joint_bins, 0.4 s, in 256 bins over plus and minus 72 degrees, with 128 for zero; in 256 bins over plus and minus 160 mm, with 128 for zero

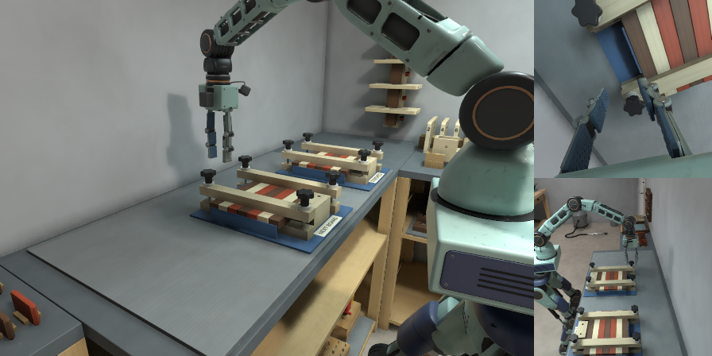R joints 9 48 -16 66 14 67 83, 630 -181 171, 2 2 -100, -95 31 -1, 50. Torso joints 365. Base. Camera 147 590 401, 38 -87 -32, -92 -40 0

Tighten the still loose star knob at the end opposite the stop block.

135 129 133 124 123 130 99 92 128 128 128 128
